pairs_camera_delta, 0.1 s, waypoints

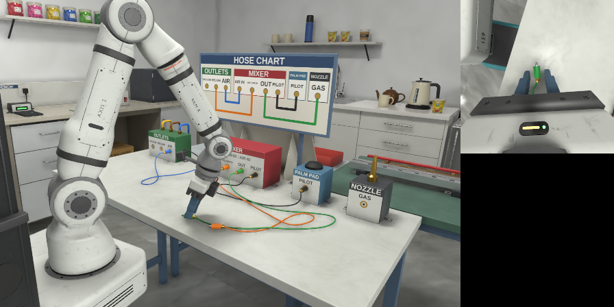R -113 168 980, -36 87 33, 23 -26 94, 30. Base. Camera 450, 2 -96 -27

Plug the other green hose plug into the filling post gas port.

position x=-3 y=+8 z=+3 rotation rx=+0.0 ry=+0.0 rz=-0.1 | base forward=+0 left=+0 turn_left=+0.0
